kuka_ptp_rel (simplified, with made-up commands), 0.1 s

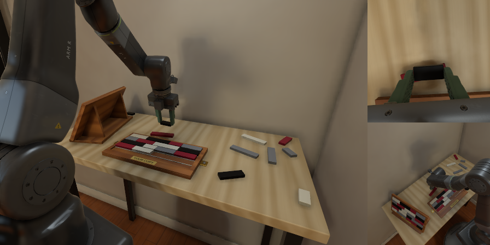R joints -14 31 95 1 39 6, 555 60 68, 24 7 -97, 12 -99 -5, 48. Torso joints 408. Base. Camera -20 -363 342, 80 47 -37, 51 -86 0

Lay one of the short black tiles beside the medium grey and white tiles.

PTP_REL {A1 0.95, A2 -2.37, A3 3.87, A4 0.60, A5 -2.07, A6 -1.51}
GRIP(38.9)
